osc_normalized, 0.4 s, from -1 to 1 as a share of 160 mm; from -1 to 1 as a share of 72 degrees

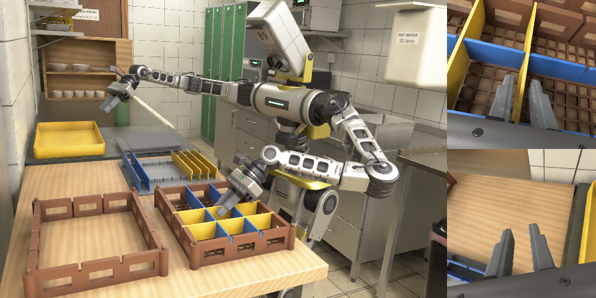R 574 -448 228, 75 16 -64, 21 -98 0, 20. L 493 185 49, 72 -18 -67, -24 -97 0, 20. Base. Camera 1075 920 497, -60 -75 -28, -79 61 6

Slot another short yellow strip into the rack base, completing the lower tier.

[0.000, 0.000, 0.000, 0.000, 0.000, 0.000, 0.63, -0.028, -0.100, 0.221, 0.000, 0.000, -0.028, 0.63, 0.000, 0.000, 0.000]
